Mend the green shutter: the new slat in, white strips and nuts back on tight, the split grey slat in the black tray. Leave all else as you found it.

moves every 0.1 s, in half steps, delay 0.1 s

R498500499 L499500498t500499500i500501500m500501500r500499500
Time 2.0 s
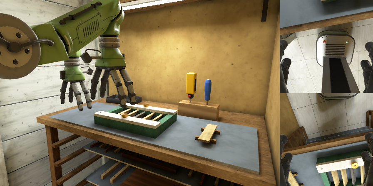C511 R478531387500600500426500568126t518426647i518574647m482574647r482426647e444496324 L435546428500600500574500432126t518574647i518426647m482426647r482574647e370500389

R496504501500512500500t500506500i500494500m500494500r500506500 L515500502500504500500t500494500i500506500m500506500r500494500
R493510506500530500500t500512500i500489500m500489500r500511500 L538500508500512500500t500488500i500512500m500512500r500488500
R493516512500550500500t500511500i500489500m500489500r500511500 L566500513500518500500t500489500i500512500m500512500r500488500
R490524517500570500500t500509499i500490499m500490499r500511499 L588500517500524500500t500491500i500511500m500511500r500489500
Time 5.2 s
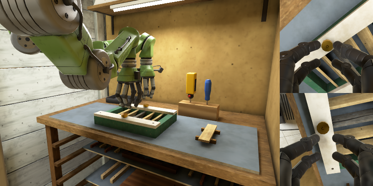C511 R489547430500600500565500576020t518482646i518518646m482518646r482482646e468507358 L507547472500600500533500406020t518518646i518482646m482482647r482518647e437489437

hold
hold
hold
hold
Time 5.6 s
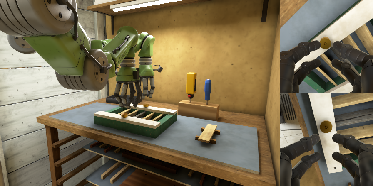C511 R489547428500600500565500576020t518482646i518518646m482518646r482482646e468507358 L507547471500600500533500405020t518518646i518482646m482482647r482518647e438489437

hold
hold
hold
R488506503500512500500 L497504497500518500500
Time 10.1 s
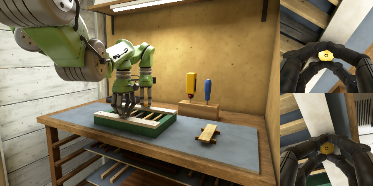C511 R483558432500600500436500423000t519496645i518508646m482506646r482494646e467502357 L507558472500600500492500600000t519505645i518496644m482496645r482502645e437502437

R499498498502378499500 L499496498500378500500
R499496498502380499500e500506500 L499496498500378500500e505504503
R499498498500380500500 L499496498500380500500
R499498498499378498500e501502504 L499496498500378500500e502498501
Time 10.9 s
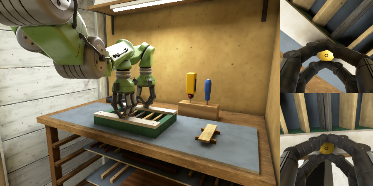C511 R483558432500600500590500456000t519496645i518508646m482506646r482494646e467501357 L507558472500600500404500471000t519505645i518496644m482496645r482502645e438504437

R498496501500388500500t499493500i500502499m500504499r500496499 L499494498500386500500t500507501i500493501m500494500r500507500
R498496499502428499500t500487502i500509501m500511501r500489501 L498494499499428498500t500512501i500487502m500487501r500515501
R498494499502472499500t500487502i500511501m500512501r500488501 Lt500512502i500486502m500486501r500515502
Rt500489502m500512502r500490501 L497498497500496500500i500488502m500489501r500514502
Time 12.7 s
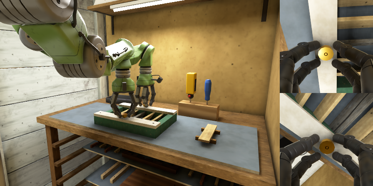C511 R483558432500600500598500519021t519481647i518518646m482518647r482482646e467500356 L507558472500600500442500418020t519518647i518482647m482482646r482518647e438506438

R498496499500616500500 L499494498500618500500
R498496499500618500500 L498496499500618500500
R498496501500618500500 L498498499500620500500
R498498501500618500500 L498498501500620500500
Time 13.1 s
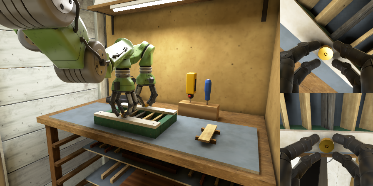C511 R483557432500600500583500444021t519481647i518518646m482518647r482482646e467504357 L507557471500600500401500483020t519518647i518482647m482482646r482518647e438504438

R499500498500618500500 L498500499500620500500
R499500498500618500500 L498500499500620500500
R498500499500618500500 L499498498500620500500
R498498501500618500500 L500498500500618500500
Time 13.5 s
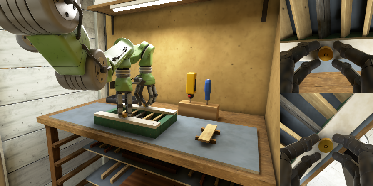C511 R483557432500600500510500400021t519481647i518518646m482518647r482482646e467508358 L507557471500600500425500566020t519518647i518482647m482482646r482518647e438503437

R498500501500618500500 L498498499500618500500
R499500498500618500500 L498500499500618500500
R498500499500618500500 L498500499500620500500
R498498499500618500500 L498498499500620500500
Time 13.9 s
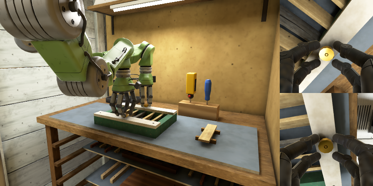C511 R483557432500600500430500429021t519481647i518518646m482518647r482482646e467512358 L507557471500600500503500600020t519518647i518482647m482482646r482518647e438501437

R498498499498618501500 L500498500500618500500
R498500501498618501500 L500498500500618500500
R500500500500618500500 L498500499500620500500
R499500498500618500500 L498500499500620500500
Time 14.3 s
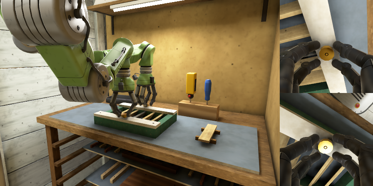C511 R483557432500600500400500509021t519481647i518518646m482518647r482482646e467516360 L507557471500600500579500561020t519518647i518482647m482482646r482518647e438499437

R498498499500618500500e502508506 L498498499500618500500
R498498501500618500500e501498502 L499498498499618498500e500492500
R498500499500618500500e501498502 L499500498499618498500
R499502498500618500500t500503500i500497500m500497500r500502500 L498500501500618500500t500496500i500503500m500502500r500497500
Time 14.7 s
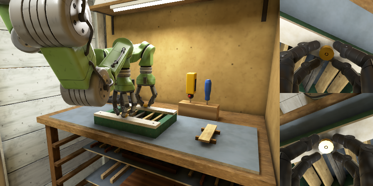C511 R483557432500600500444500583021t519481647i518518646m482518647r482482646e467518360 L507557471500600500597500477020t519518647i518482647m482482646r482518647e438496437

R499502498500618500500t500505500i500495500m500495500r500504500 L498500501500620500500t500494500i500505500m500505500r500495500e502478501
R498502501500618500500m500495500r500504500 L498502499500620500500t500494500i500505500r500495500
R498502501500618500500t500505500i500495500m500495500r500504500 L498502499500620500500t500494500i500505500m500505500r500495500
R498500499500610500500t500505500i500495500m500495500r500505500 L498500499500610500500t500494500i500505500m500505500r500495500
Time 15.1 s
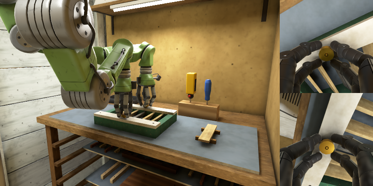C511 R483558432500600500528500596013t519486647i518515647m482514647r482485646e468521361 L507558472500600500543500410011t519513647i518485647m482486647r482514647e438493437

R498500499500568500500t500505500i500495500m500495500 L498500499500570500500t500494500i500505500m500505500r500495500
R498500499500526500500t500505500i500495500m500494500r500505500 Lt500495500i500505500m500505500r500495500
Rt500505500i500495500m500494500r500505500 Li500505500m500505500r500495500
Rt500504500i500495500m500494499r500505500 L498498501i500506500m500505500r500495500
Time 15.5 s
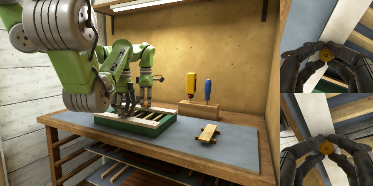C511 R483558432500600500573500569001t519492647i518509647m482510647r482489646e468523362 L507558471500600500491500400000t519506647i518490647m482491647r482509647e438491437

R498498499500490500500r500505500 L498498501500492500500t500495498i500506498m500506498r500494498
R498500499500448500500t500504498i500494497m500493497r500505498 L498498499500450500500t500492496i500511495m500510495r500490495
R498500499500404500500t500508496i500488494m500487494r500510495 L498498499500404500500t499493497i500508496m500508496r500492496
R498498499500384500500t500510495i500484492m500484492r500514493 L498498499500384500500t499493497i500509496m500509496r500491496
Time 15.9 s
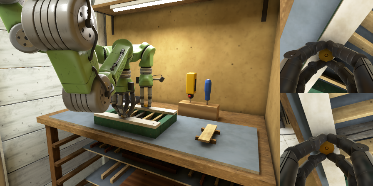C511 R483558432500600500561500579000t519494647i518508648m482507647r482493647e468522362 L507558471500600500507500400000t519504647i518494647m482494646r482505646e438492437

R498498499502380499500 L498496499502380499500t499492496i500510495m500510495r500490495
R498498499502380499500 L498496499502378499500i500512495m500511495r500489495
R498498499500378500500 L498496499502378499500t499492496
R498498499499378498500 L498496499499378498500i500511494m500511495
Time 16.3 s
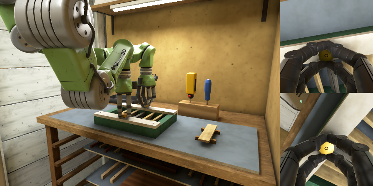C511 R484558432500600500478500598000t519495646i518507647m482505646r482493646e467520360 L507558471500600500581500442000t519503646i518496646m482496646r482504646e438495437

R498498499500380500500 L498496499499380498500i500510495m500510495r500490495
R498498499500378500500 L498496499500378500500r500491495
R498498499500380500500 L498496499500378500500
R498498499500380500500 L498496499500380500500r500490495
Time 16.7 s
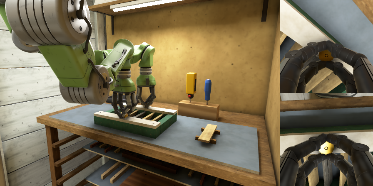C511 R483558432500600500410500543000t519495646i518507647m482505646r482493647e467516360 L507558471500600500596500527000t519503646i518496646m482496646r482503646e438498437

R498498499502378499500 L498496499500380500500i500510495
R498498499502378499500 L498496499500378500500
R498496499499378498500 L498496499500378500500
R498498499499380498500 L498496499500378500500
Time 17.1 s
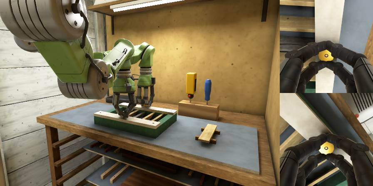C511 R483558432500600500410500456000t519495646i518507647m482505646r482493647e467513359 L507558471500600500539500592000t519503646i518496646m482496646r482503645e438501437

R498498499500380500500 L498496499500378500500
R498496499500378500500 L498496499500380500500
R498498499502378499500 L498496499500380500500
R498498499502380499500 L498496499500378500500
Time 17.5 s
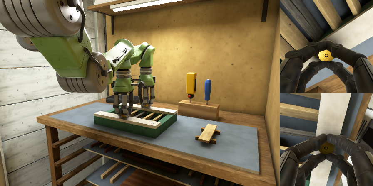C511 R483558432500600499478499402000t519495646i518507647m482505646r482493647e467509358 L507558472500600500452500588000t519503646i518496646m482496646r482503645e438503437

R498496499500380500500 L498496499500378500500
R498498499500378500500e499448498 L498496499500378500500e502504501
R498498499500378500500 L498496499500380500500
R498498499500380500500e500482500 L498496499502380499500
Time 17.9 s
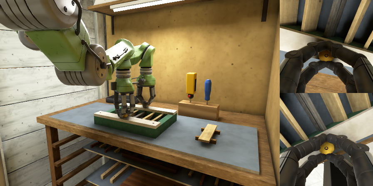C511 R483558432500600500563500423000t519496646i518507647m482505646r482493647e467502357 L507558472500600500401500516000t519503646i518496646m482496646r482503645e438504438

R498496499500380500500i500485493e501508502 L498496499502378499500e501506502
R498496499500380500500t499504498i500491496m500492496r500508496 L498494499499378498500t499498498i500504497m500505497r500496497
R498496501500388500500t499494500i500502499m500504499r500497499 L498494501499388498500t499508500i500494500m500494500r500506500
R498496499500428500500t499487500i500510499m500512500r500490500 L498494501500428500500t499514500i500487501m500487501r500514501
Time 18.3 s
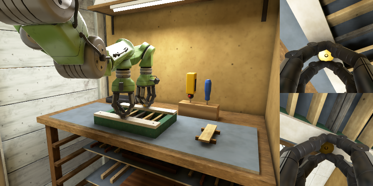C511 R484558432500600500600500500000t519495646i518507647m482505646r482493647e467500357 L507558471500600500426500433000t519503646i518496646m482496646r482504645e438505438

R498496499500474500500t500488500i500511499m500513500r500490500 Lt499514500i500485501m500486501r500514501
Rt500489501i500511501m500513501r500491501 L497498497500496500500t500510500i500487501r500513501
R498500501500500500500t500496501i500505501m500507501 Lt500503500i500494500m500496500
Rt500499500m500502500r500498500 Li500499500r500502500
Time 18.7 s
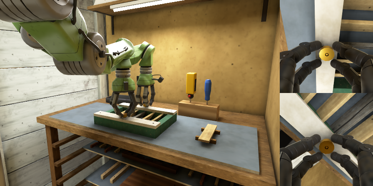C511 R483557432500600500595500532018t519482646i518517646m482517646r482484646e467499357 L507557472500600500451500413020t518518646i518483646m482483646r482517646e438505438

Rt500501500m500499500 Lr500499500
Ri500499500 Lr500498500
R498496499500528500500 L498498499500528500500
R498496499500574500500 L498496499500574500500
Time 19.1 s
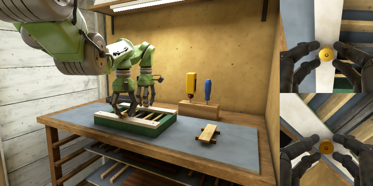C511 R483557432500600500595500530021t518482647i518518647m482518646r482482646e467499357 L507558471500600500449500414021t518519646i518481646m482482646r482519646e438506438

R499496498502608499500 L498494499500608500500
R499496498500620500500 L498494501500620500500
R498496499500620500500 L498498501500622500500
R498498499500620500500 L498498501500622500500
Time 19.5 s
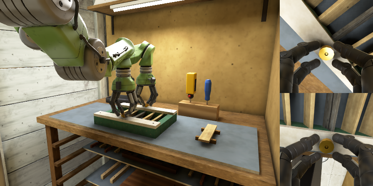C511 R483557432500600500589500454020t518482647i518518647m482518646r482482646e467502357 L507557472500600500403500476021t518519646i518481646m482482646r482518646e438505438

R498500499500620500500 L498498499500620500500
R499500498500622500500 L497500497500620500500
R498498501500622500500 L499498498500622500500
R498500499500620500500 L498498501500622500500
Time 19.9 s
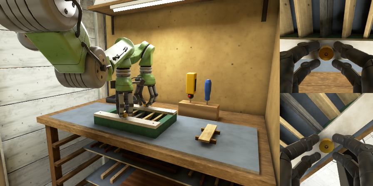C511 R483557432500600500519500402020t518482647i518518647m482518646r482482646e467506357 L507557471500600500421500561021t518519646i518481646m482482646r482518646e438504437

R498500499500620500500 L498498501500620500500
R499500498498620501500 L498500499500620500500
R498498501498620501500 L499498498500622500500e500484500
R498498501500620500500 L498498499500622500500
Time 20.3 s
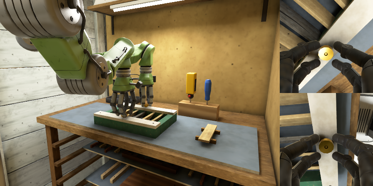C511 R483557432500600500435500424020t518482647i518518647m482518646r482482646e467510358 L507557472500600500498500600021t518519646i518481646m482482646r482518646e438502438

R499500498500622500500 L498498499500620500500
R499500498500620500500 L498500499500620500500
R498498499500620500500 L499498498500620500500
R498500499500620500500 L498500499500620500500
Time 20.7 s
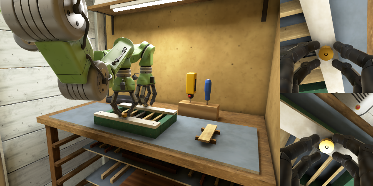C511 R484557432500600500400500503020t518482647i518518647m482518646r482482646e467514359 L507557471500600500577500564021t518519646i518481646m482482646r482518646e438499437

R498500499500620500500 L498498499500622500500
R498500501500620500500 L498498499500622500500
R498500501500622500500 L498498499499622498500
R499500498500622500500 L498500499499620498500
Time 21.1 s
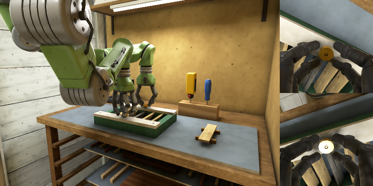C511 R483557432500600500440500580020t518482647i518518647m482518646r482482646e467518360 L507557471500600500598500479021t518519646i518481646m482482646r482518646e438497437

R499500498500620500500t500505500i500495500m500495500r500505500 L498500501500620500500t500496500i500504500m500504500r500496500e501480502
R498500499500620500500 L500500500500622500500
R498502499500620500500t500505500i500495500m500495500 L498502499500622500500t500496500i500504500m500504500r500496500
R499502498500620500500t500505500i500495500m500495500r500505500 L498502499500620500500t500496500i500504500m500504500r500496500
